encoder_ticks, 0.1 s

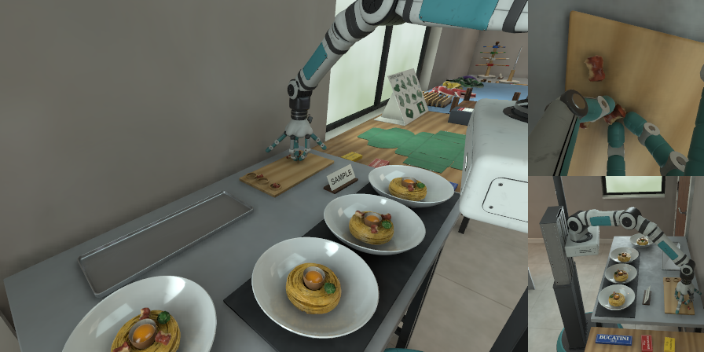R joints 29 72 59 0 49 -157, 655 -331 22, 0 0 -100, -61 79 0, 17, tips 0 -16 147, 113 -36 129, 10 13 147, -10 14 147, -113 -37 129. Torso joints 829. Base. Camera 201 557 456, 51 -73 -46, -83 -56 -3
2380,2870,2717,2051,2603,260,17,0,-16,147,113,-36,129,10,13,147,-10,14,147,-113,-37,129,829,0,0,2048

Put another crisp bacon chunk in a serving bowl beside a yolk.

2380,2870,2717,2051,2603,260,0,0,-11,147,112,-36,130,7,9,147,-7,10,147,-112,-37,129,829,0,0,2048
